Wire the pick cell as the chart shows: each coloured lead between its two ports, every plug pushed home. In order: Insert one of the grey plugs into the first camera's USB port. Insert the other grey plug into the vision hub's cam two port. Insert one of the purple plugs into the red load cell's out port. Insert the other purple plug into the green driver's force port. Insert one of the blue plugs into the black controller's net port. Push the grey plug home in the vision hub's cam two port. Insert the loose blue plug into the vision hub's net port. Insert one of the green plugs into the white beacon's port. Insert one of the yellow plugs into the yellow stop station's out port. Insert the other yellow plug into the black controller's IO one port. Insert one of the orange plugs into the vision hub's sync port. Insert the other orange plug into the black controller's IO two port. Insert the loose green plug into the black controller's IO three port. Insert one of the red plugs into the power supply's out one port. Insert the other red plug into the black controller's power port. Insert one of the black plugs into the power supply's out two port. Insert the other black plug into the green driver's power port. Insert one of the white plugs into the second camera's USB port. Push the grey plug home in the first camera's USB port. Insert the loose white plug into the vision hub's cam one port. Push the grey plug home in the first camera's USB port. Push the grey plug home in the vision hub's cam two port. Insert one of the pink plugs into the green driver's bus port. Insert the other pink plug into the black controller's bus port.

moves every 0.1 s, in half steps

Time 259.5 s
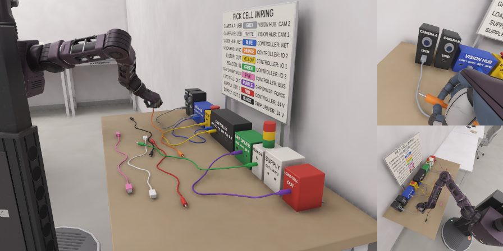C518 R456593604503592540600500494002t515528590i515547592m505538553r492536547l482535542e434516532

hold
hold
hold
hold
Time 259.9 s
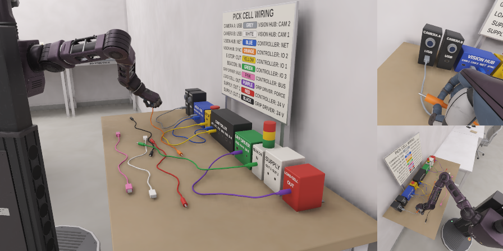C518 R455593605503592540600500494002t515528590i515547592m505538553r492536547l482535542e434516534

hold
hold
hold
hold
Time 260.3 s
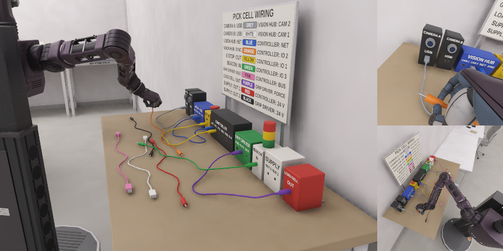C518 R455593606503592540600500494002t515528590i515547592m505538553r492536547l482535542e434516533

R501502526500512500500
R503506551502524499500
R506512567502528499500i501495497
R507514560500526500500t500505498
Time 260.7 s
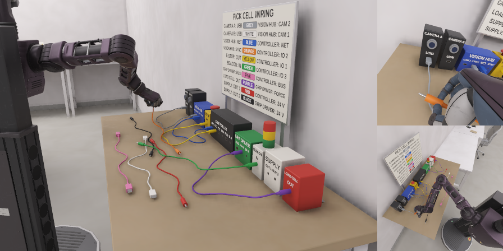C518 R456594613507591540598500483002t515528590i515547592m505538553r492536547l482535542e437521541

R504510538500516500500
R498504516
hold
hold
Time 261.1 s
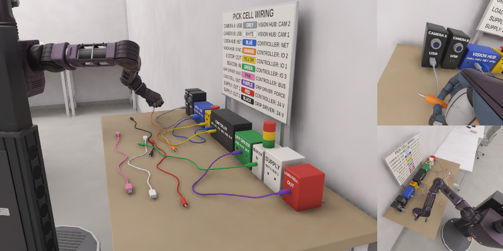C518 R457595618510591539597500476002t515528590i515547591m505538553r492536547l482535542e439525547

hold
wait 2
R499500498
hold
hold
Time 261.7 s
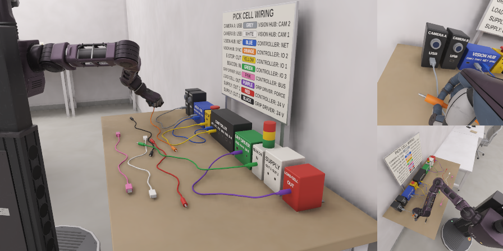C518 R457595618510591540597500476002t515528590i515547591m505538553r492536547l482535542e439525547

hold
R512490477501514506500
R525480449504530514500
R543470419509546520500
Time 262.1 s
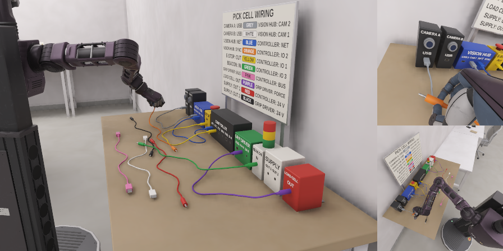C518 R459594614510591539595504468002t515528590i515547591m505538553r492536547l482535542e438523544

R552470402512556523500
R557476393515560524500
R558484390515562524500
R559494392518562520500e470482443
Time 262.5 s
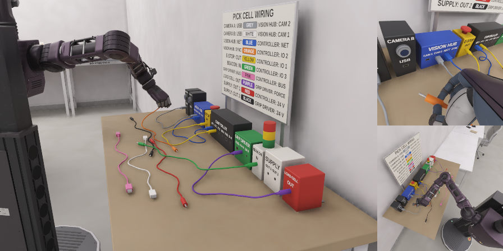C518 R470590594512589544574522436002t515528590i515547591m505538553r492536547l482535542e433515531

R559504392520562520500t501506498
R556518391523562516500t501507497i501494497
R554524395524560514500t501508496i501493496
R546524411519550509500t501509496i501492496
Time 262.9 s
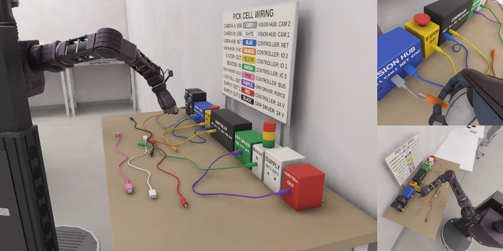C518 R482592573521584550540540417002t515528590i515547591m505538553r492536547l482535542e428514523

R534520434516538506500t502510496i502491495
R518512466508520503500t501511495i502490494
R505504487t501507497i501493496
Rt501504498i500495497
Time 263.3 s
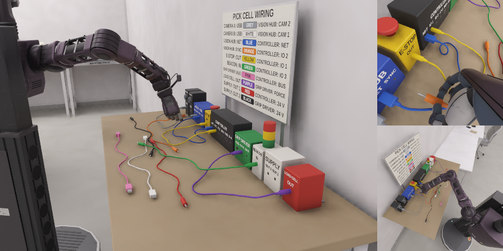C518 R487595564528581552524547415001t515529590i517547592m505538553r492536547l482535542e427515521

hold
Ri501496498
Rt500505498
hold
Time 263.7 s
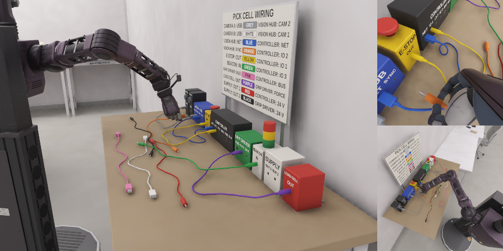C518 R487595564528581552524547415002t516528590i516547591m505538553r492536547l482535542e427515521

R498500505
hold
hold
hold
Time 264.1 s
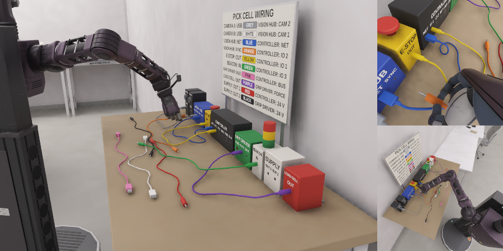C518 R487595565527581552524547415002t516528590i516547591m505538553r492536547l482535542e427515521

R510504502
R521510504501498502500
R536518506499496503500
R543522507499496503500
